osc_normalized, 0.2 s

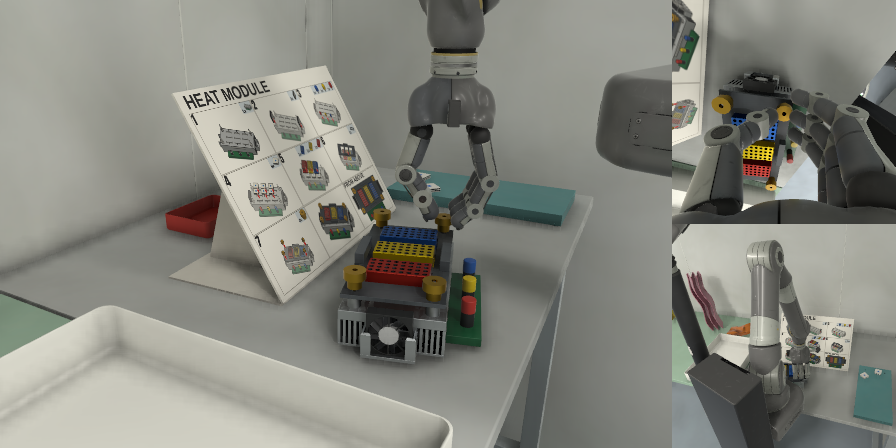R 376 84 108, -1 0 -100, -77 -64 1, 14, tips 0 -20 176, 30 17 178, 0 18 178, -30 17 178. Base. Camera -67 699 361, 69 -64 -35, -68 -73 0

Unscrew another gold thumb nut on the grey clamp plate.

[0.000, -0.001, -0.002, 0.001, -0.010, 0.686, 0.81, 0.000, 0.000, 0.000, 0.000, 0.000, 0.000, 0.000, 0.000, 0.000, 0.000, 0.000, 0.000, 0.000, 0.000, 0.000]
